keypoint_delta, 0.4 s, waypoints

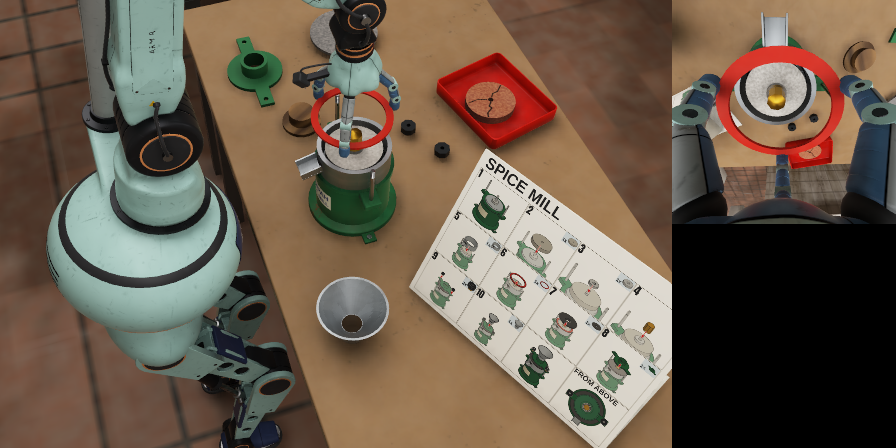R 32 1039 970, 0 100 4, 18 -4 98, 137, tips 0 -81 146, 65 34 147, -66 35 147. Base. Camera 1275, 0 82 58, 100 0 0

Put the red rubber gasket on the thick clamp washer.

R504549495503499511498503482t500503501i494497501m507496502 B500500500
